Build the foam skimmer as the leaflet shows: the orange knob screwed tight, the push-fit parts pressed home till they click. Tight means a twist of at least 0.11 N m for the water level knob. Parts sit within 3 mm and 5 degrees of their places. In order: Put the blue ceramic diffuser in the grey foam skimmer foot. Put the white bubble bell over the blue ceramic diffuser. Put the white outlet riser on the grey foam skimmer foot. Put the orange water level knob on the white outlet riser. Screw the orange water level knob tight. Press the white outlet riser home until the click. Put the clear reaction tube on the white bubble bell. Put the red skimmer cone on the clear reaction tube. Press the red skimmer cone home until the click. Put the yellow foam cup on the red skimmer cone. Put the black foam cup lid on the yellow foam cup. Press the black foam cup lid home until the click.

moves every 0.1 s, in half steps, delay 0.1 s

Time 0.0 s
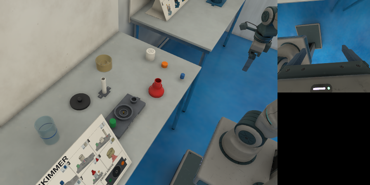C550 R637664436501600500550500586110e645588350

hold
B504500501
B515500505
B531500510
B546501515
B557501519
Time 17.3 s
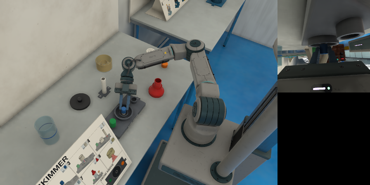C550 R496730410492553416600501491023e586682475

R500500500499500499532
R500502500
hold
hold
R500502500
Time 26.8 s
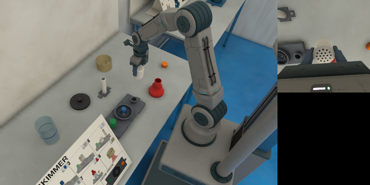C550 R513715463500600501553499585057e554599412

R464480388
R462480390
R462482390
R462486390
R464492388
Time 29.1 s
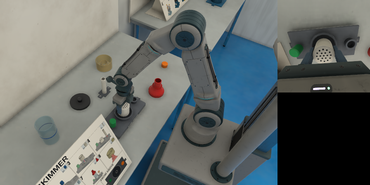C550 R496726410500600501553500585057e546597392

R500512500
R500512500
R500510500
R500510500
R500510500
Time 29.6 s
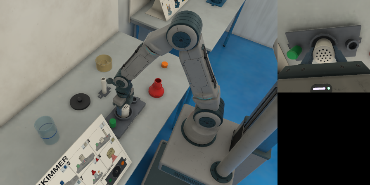C550 R496729410500600500553500585057e544598393

R501512501
R500500500
hold
hold
hold
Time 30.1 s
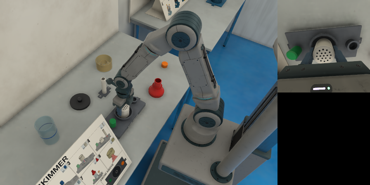C550 R496729410500600500553500585057e543598393

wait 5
R501502501500500500528
R501504501
hold
hold
hold
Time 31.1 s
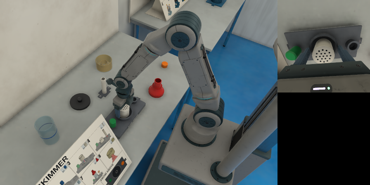C550 R496730410500600501553500585085e543598393

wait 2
R500468500
R497434503
R485408517500494500500
R469408537500486500500
R449428562499480499500
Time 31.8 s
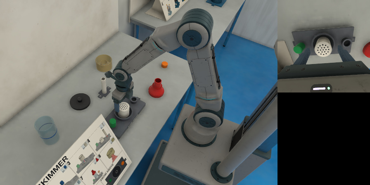C550 R495716412500600501550500586085e550594391

R435450580499480499470
R426472591500480500500
R425482595500480500500
R425490595500480500500
R426496591500480500500
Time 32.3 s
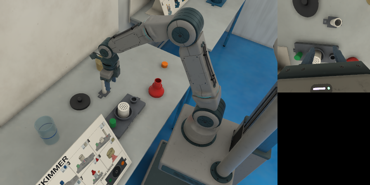C550 R478706433500600500534500594055e545598399

R437508576501484501500
R454514557501488501500
R476514530
R491506511
hold
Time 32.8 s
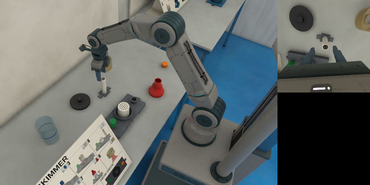C550 R467708448501600500524500597055e534608409

hold
hold
R506524503
R508550506
R507566504499500501500
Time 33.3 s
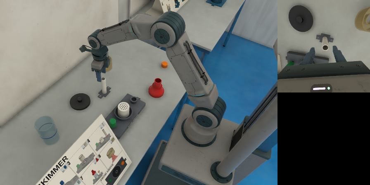C550 R467711448500600500524500597055e534608409

R504558502
R501544499
R500530500
R500516500
hold
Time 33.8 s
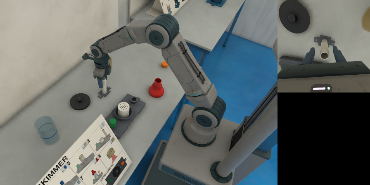C550 R468723448500600500524500597055e530612412

hold
R499500501500500500460
R499500501500500500460
R500500500500500500460
R500500497500500500490
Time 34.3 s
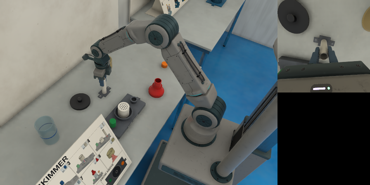C550 R468723449500600500524500597024e529613413

R500500497500500500490
R500500500500500500490
hold
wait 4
R500474500
R503448497
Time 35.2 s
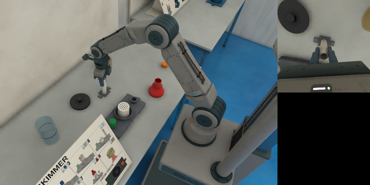C550 R468723448500600500524500597024e529613412

R519432491500494500500
R537438481500488500500
R563450474500484500500
R582464464500482500500
R593478459499480499500
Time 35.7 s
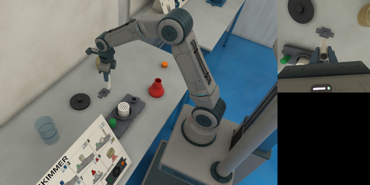C550 R477709444499600500516500599024e539604408

R596486456499480499500
R596492459499480499500
R595494458500480500500
R586502463501482499500
R572510468501484499500
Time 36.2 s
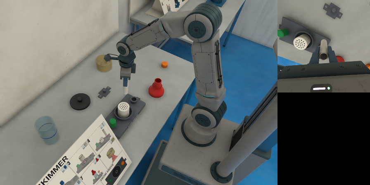C550 R500706434499600500499500600024e558593399

R547522480
R523526489
R506520497
hold
hold
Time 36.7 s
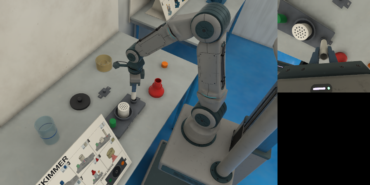C550 R508711430500600500493500600024e563591396

hold
R501502499
R504504499
R506508497
R504508499
R500510500
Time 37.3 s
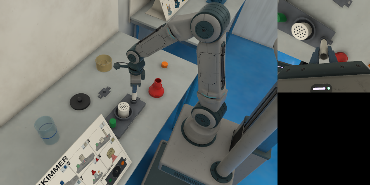C550 R509712430500600500494500600024e562591396

R500510500
R500512500
R500512500
R500512500
R500510500
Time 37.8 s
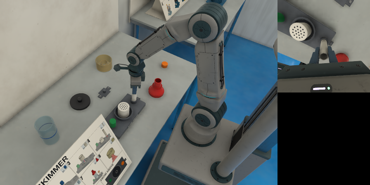C550 R509715430500600500494500600024e561592397

R500510500
R500512500
R500512500
R500510500
R500510500
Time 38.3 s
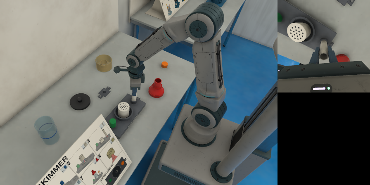C550 R509717430500600500493500600024e559593398

R500514500
R500518500
R501522499
R501526499
R501530499
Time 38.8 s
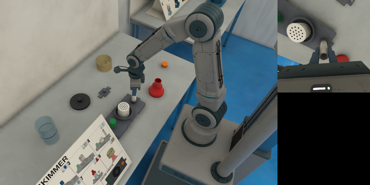C550 R509718430499600501494499600024e558593399

R503530500
R500498500
hold
hold
hold
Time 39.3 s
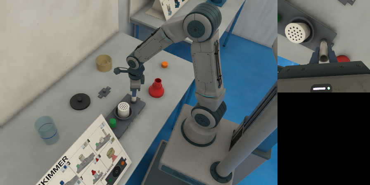C550 R509720430499600500494500600024e558594399

hold
hold
R501490499
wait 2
R501492499499500499531
R501494499
R503498500
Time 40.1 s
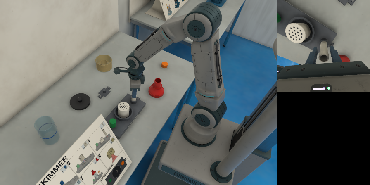C550 R509719430500600500494500600053e558593399

hold
hold
hold
hold
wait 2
R500472500
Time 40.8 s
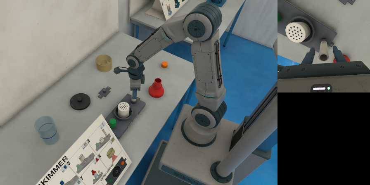C550 R509719430500600500494500600055e558593399

R500444500
R503424506
R511428517500502500510
R525450547500506500500
R544476574500510500500
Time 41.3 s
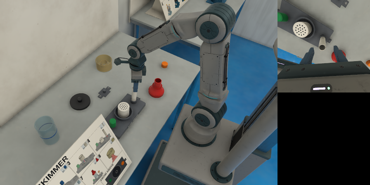C550 R511705432500600500494500600065e566590394

R555502591500510500500
R558516594500510500500
R558524594500510500500
R555528594501510499500
R555532591501510499500
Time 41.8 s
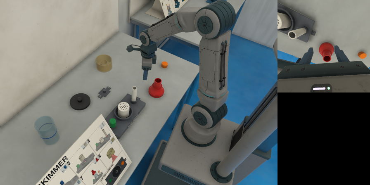C550 R524706454500600499503501600065e567591400

R555532591501510499500
R555534591500510500500
R555534591500510500500
R555534591503510500500
R555534591503510500500
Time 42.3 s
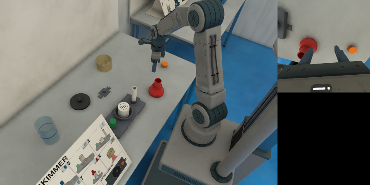C550 R538715477500600499512501599065e564597416

R555536591501510499500
R554538589500510500500
R551540587500510500500
R550542582501510501500
R540542566501508499500
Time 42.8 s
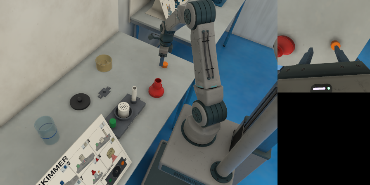C550 R552724499500600499520501598065e565606433

R531536548501506499500
R515522525
hold
hold
hold
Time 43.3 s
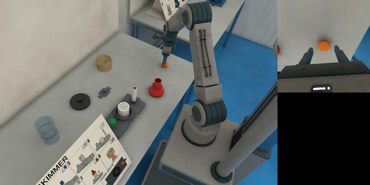C550 R557731508501600500524500597065e566614443

hold
R501518499
R501536499
R501548499
R500542500501500501500
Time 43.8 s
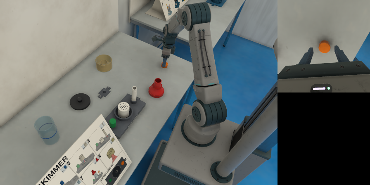C550 R557735508501600500524500597065e565615444

R499534499
R500522500
R500512500
hold
hold
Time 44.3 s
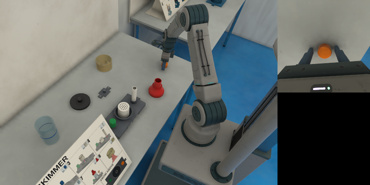C550 R557742508500600500523500597065e565619447

R500498500500500500460
R500498500500500500460
R500500500500500500460
R500500500500500500490
R500500500500500500490
R500500500500500500490
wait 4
R495474489500498500500
R485448475500496500500
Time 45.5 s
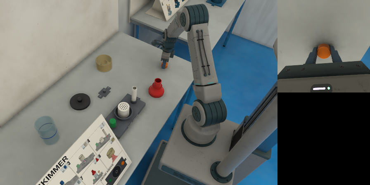C550 R557741508500600500523500597039e565619447

R469432450500494500500
R454436428500492500500
R445442412500488500500
R443444408499488499500
R443450408499490499500
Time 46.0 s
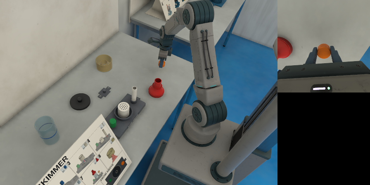C550 R549727494500600501518499598039e564607433

R442452406499490499500
R442454403500488500500
R441454405499488501500
R442456406499490501500
R442458406497490500500
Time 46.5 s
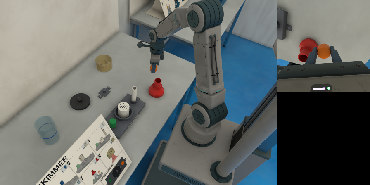C550 R534715471500600501508499600039e563596413

R442458403499490499500
R441460405499490499500
R441462405500490500500
R442466403499490501500
R443476408499490501500
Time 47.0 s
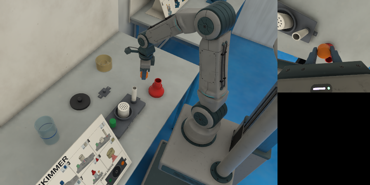C550 R520705447501600501500499600039e567591398

R450490418497490500500
R466512447
R482526473500498500500
R495524491
hold
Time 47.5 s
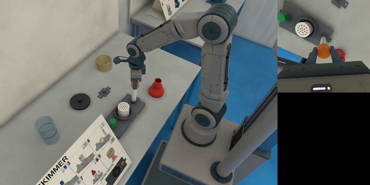C550 R509704430501600500494500600039e566590393

hold
hold
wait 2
R500504503
R500508503
R500512500
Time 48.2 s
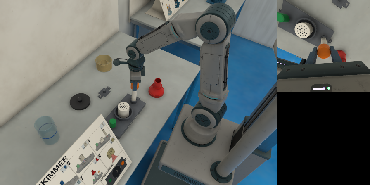C550 R509706430500600501494499600039e565590393

R500512500
R500512500
R500512500
R500510500
R500510500
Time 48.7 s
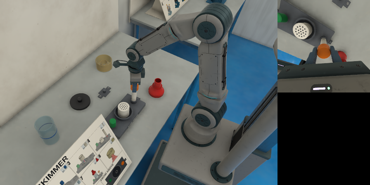C550 R509709430500600501494499600039e564591395

R500512500
R500500500
hold
hold
hold
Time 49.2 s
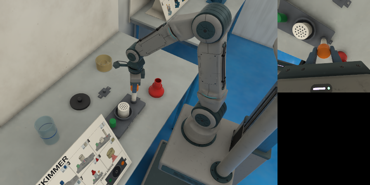C550 R509710430500600501494499600039e563591395

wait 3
R501504501
R501508501
hold
hold
R500516500
R500524500500508500500
R500524500500546500500
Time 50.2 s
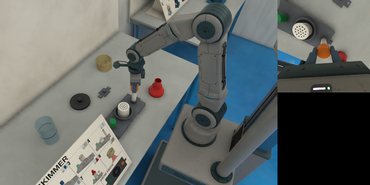C550 R509710430500600501494499600039e563591395

R500522500499588499500
R500518500499614499500
R500518500497622500500
R501518499497624500500
R500518497497622500500
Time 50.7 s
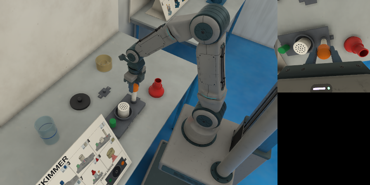C550 R509711430500600500568500573039e561591394

R500516497497622500500
R499516499496622501500
R497516497496622501500
R497516497499622501500
R497516497499622501500
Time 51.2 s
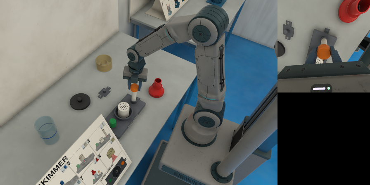C550 R509711430500600499598500478039e560591392

R496516498499622501500
R497516500499622501500
R497514500499622501500
R499514501501622501500
R499514501500616500500
